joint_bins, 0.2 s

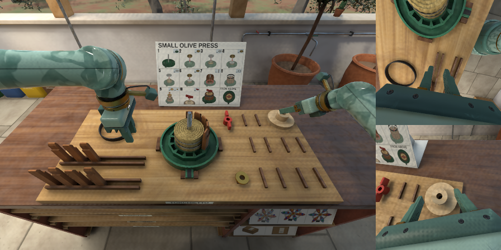R joints 45 50 -28 74 89 -70 -1, 624 -422 114, 60 25 -76, 38 -92 0, 75. L joints 108 41 -106 113 124 -95 8, 435 170 184, 0 -1 -100, -100 0 0, 26. Torso joints 358. Base. Head 0 48. Camera 138 0 553, 67 0 -74, 0 -100 0

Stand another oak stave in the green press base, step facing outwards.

128 128 128 128 128 128 128 174 130 163 124 159 120 126 127 60 128 128 128 128 128 128
